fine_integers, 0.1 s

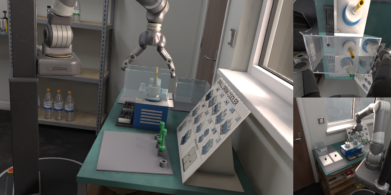R 404 -374 250, 0 0 -100, 90 -43 0, 152, tips 0 -108 166, 30 104 170, 0 105 169, -30 105 168. Base. Camera -69 -1449 507, 39 87 -31, 92 -37 11
40379,-37374,24998,26561,16758,3,15230,0,-10830,16604,3034,10443,16980,0,10495,16882,-3034,10462,16842,0,0,0

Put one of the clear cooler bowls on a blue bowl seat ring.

40215,-37626,24374,26567,16734,128,15230,0,-8319,17845,3034,8966,17692,0,9634,17290,-3034,8759,17744,-2,0,-5
